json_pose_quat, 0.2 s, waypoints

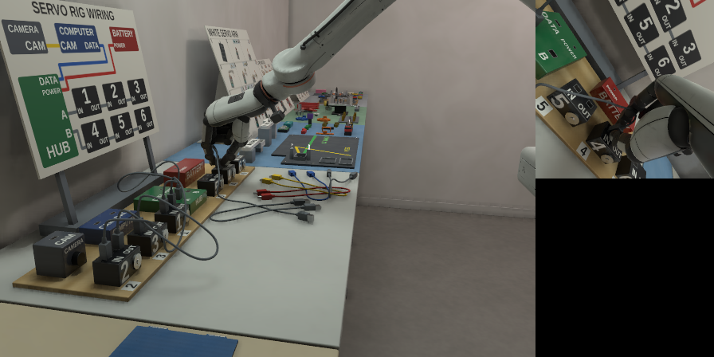R 850 -131 69, 22 -35 -91, 97 15 18, 0, tips 32 61 174, 30 88 179, 8 53 98, -14 52 85, -30 52 79. Base. Camera 486 949 344, 22 -94 -28, -97 -23 1
{"arm": {"position": [0.850, -0.131, 0.069], "rotation": [0.204, 0.648, 0.732, -0.058], "gripper": 0.000, "thumb": [0.032, 0.061, 0.174], "index": [0.030, 0.088, 0.179], "middle": [0.008, 0.053, 0.098], "ring": [-0.014, 0.052, 0.085], "little": [-0.030, 0.052, 0.079]}, "base": [0.000, 0.000, 0.000]}

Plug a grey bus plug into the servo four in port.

{"arm": {"position": [0.850, -0.131, 0.060], "rotation": [0.202, 0.647, 0.733, -0.062], "thumb": [0.026, 0.075, 0.169], "index": [0.030, 0.072, 0.174], "ring": [-0.014, 0.051, 0.086], "little": [-0.029, 0.052, 0.079]}}
